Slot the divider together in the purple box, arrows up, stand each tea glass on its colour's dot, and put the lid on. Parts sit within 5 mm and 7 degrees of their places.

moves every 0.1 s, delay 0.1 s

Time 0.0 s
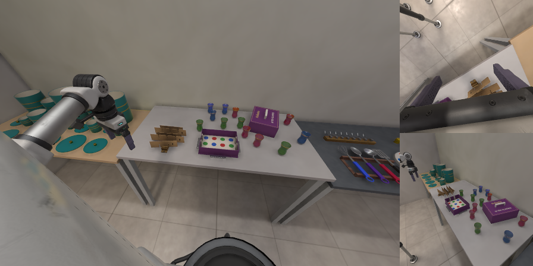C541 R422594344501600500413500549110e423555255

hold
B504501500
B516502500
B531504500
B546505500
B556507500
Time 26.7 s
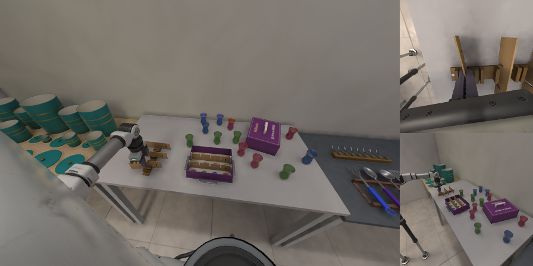C541 R427646354500600500496500600002e422579265

R500478500
R500464500
R504459500500501500500
R516465501500508500500
R530478501500515500500
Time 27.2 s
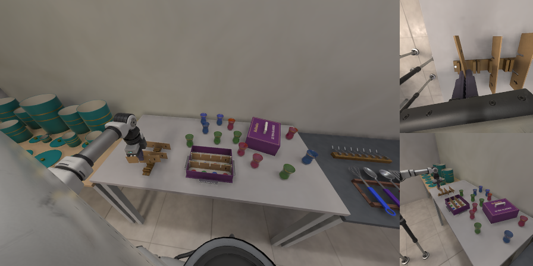C541 R428632354500600500497500600002e422572264

R539490502500519500500e502498507
R542497502500520499500
R542501502499520499500
R542501503500520500500
R543501503500521500500
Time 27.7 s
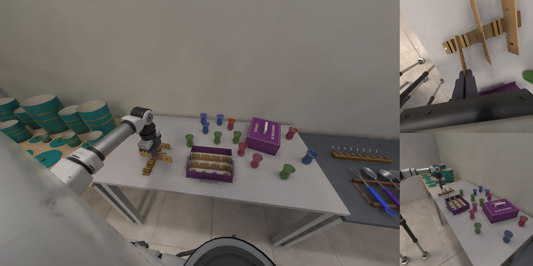C541 R447628355500600500530500595002e423570268

R543500502500521500500
R543501502500521500500
R542501502500520500500
R542501503500520499500
R542500503499521499500
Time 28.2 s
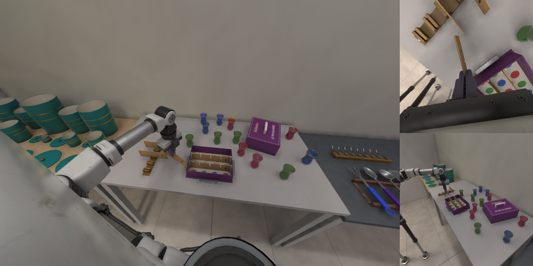C541 R469628357500600500562500579002e426570276

R542500502500521500500
R542501502500521500500
R542501502500520500500
R542501503500520499500
R542500503500520499500
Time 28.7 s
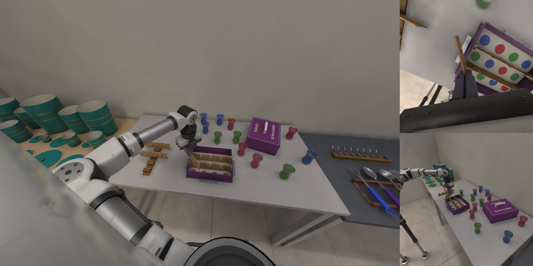C541 R490628358500600500586500552002e432570287

R542500503500521500500e517503525
R542500502500521500500e519503526
R543501502500521500500e520505526
R543500503500520499500e521502525
R542501503500520500500e523502525
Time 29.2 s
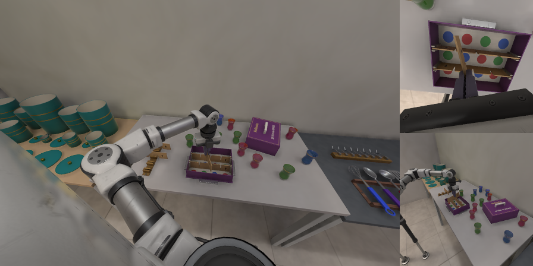C541 R512629359500600500598500518002e441571300

R540500503500519500500
R537501502500518500500
R527504502500513499500
R516507501501508499500
R506506500
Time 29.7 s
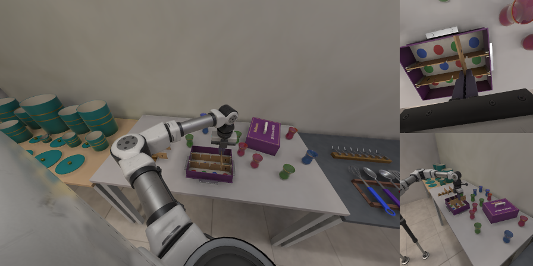C541 R529630360500600500599500489002e452572311

R502503500500501500500
R500500500
hold
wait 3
R499502499
R498504498
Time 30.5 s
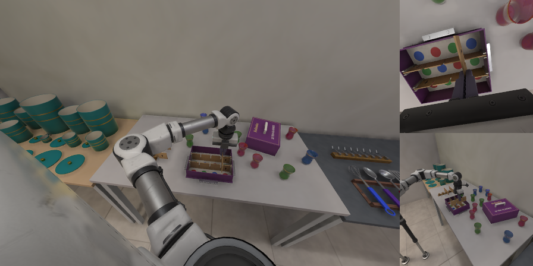C541 R530631360501600500599499487002e453572312

R498505498
R499505499
R500506500
R500506500
R500505500
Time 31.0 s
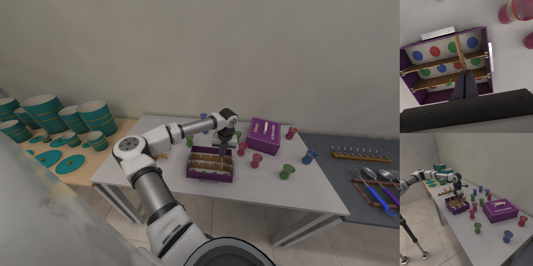C541 R529633360501600500599499487002e453574312

R500505500
hold
R500502500
hold
hold
R500507500
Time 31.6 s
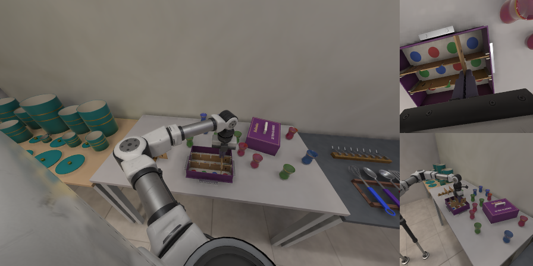C541 R529635360501600500599499487002e453575312

R500514500
R500520500
R500521500
R500519500
R500515500
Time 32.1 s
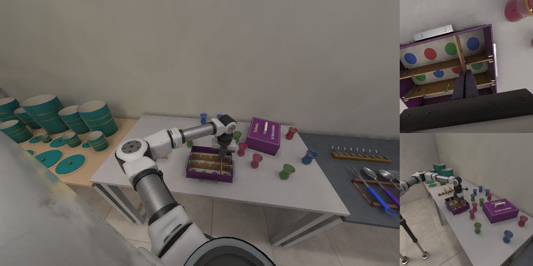C541 R529642360501600500599499487002e453578312

R500512500
R500510500
R500506500
R500504500500501500500
hold
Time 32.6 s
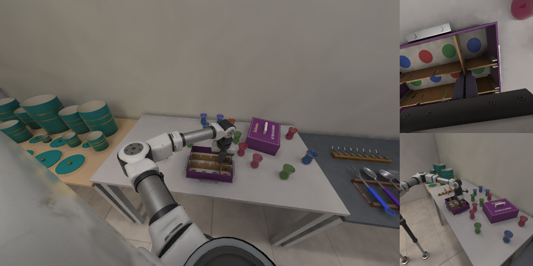C541 R529647360501600500599499487002e453580312

hold
R500501500500500500500
hold
hold
hold
R500500500
hold
hold
hold
R500500500500500500516
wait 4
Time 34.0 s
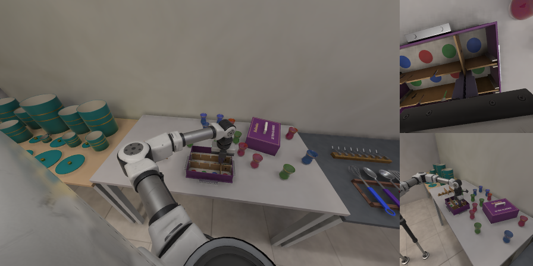C541 R529646360500600500599500487005e453580312

hold
hold
R500495500
R500486500
R495474500500498500500
R487466501500495500508
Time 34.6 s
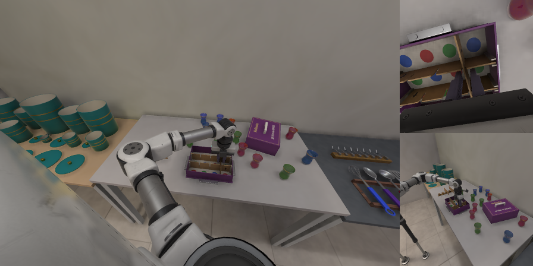C541 R529644360501600500599500487018e453579312

R475471503500489500500
R464484505500483500500
R456496506500480500500
R454500506499479500500
R454500506499479501500
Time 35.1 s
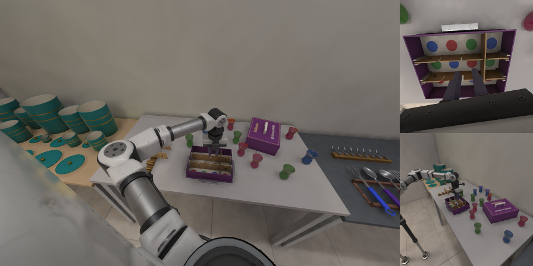C541 R516633361501600501600499508026e445573305

R454499506500479501500
R454499507500479500500e484502480
R454500507500479500500e484504479
R454500506500479500500
R454499506500479501500
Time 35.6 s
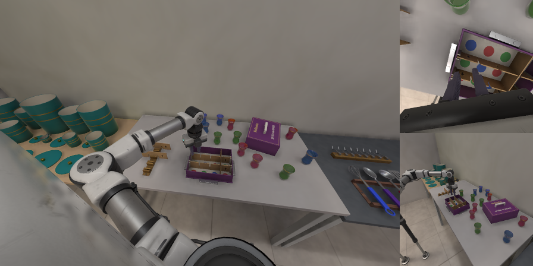C541 R493633365501600500590500543026e436573294

R454499507500479500500
R454499507500479500500
R454500506500479500500
R454499506500479501500
R454499506500479501500
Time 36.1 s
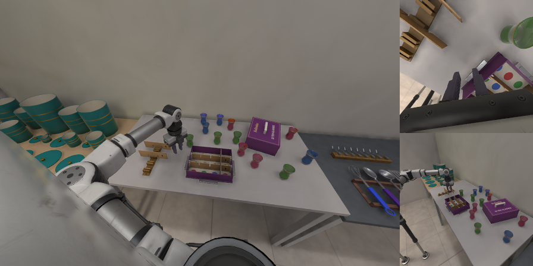C541 R469633368501600500568500573026e431572286

R455499507500479500500
R454499507500479500500
R454499507501479500500
R455499506501480501500
R458499506500481501500
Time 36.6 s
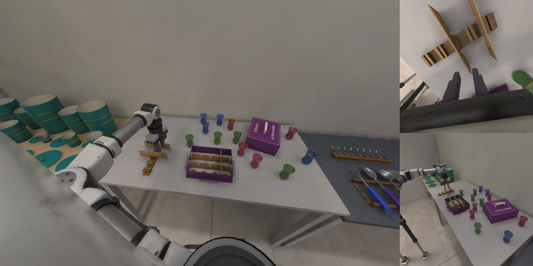C541 R446632371501600500537500593026e429572282

R465499505500484500500
R475499504500488500500
R486500502500493500500
hold
hold
